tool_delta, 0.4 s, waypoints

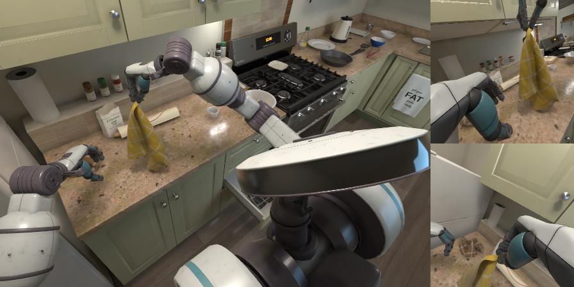R -271 481 711, -29 96 0, -84 -25 48, 0, tips 19 49 154, 30 63 155, 6 62 155. L -406 678 535, 25 91 32, 28 24 -93, 62, tips 21 -17 153, 30 -99 154, 6 -99 154. Base. Camera 1796, 3 71 71, 100 -4 0

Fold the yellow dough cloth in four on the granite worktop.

R464485488500500500501t507537483i498475488m501488494 L530483516500519484501t500500500i500500500m500500500 B500500500
